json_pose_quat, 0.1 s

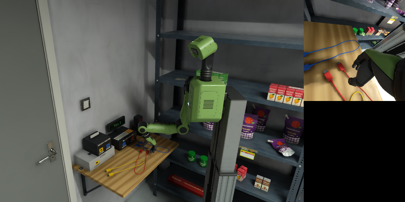R 370 -252 58, 30 -2 -96, -94 -16 -29, 35, tips 15 22 124, 21 72 125, 4 72 125, -12 73 122. Base. Camera 382 1212 1057, -2 -93 -38, -100 2 1
{"arm": {"position": [0.370, -0.252, 0.058], "rotation": [0.088, -0.752, 0.642, -0.121], "gripper": 0.035, "thumb": [0.015, 0.022, 0.124], "index": [0.021, 0.072, 0.125], "middle": [0.004, 0.072, 0.125], "ring": [-0.012, 0.073, 0.122]}, "base": [0.000, 0.000, 0.000]}

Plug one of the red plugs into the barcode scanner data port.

{"arm": {"position": [0.371, -0.260, 0.053], "rotation": [0.073, -0.750, 0.648, -0.112], "gripper": 0.036, "thumb": [0.015, 0.021, 0.124], "index": [0.021, 0.071, 0.125]}}
